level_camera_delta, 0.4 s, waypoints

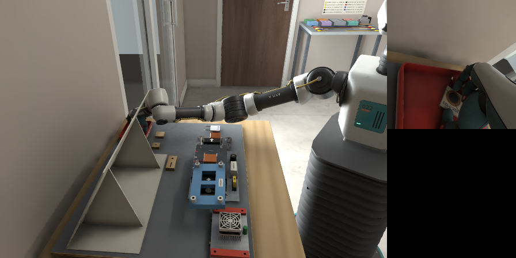R -257 631 1034, -11 99 8, -78 -13 61, 22, tips 17 21 106, 17 72 108, 6 45 63, -10 43 56, -22 42 51. Base. Camera 1466, -1 52 85, 100 2 0

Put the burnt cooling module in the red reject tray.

R500498500500500500485t500506499i501492497m500500500r500500500l501499500 B500500500
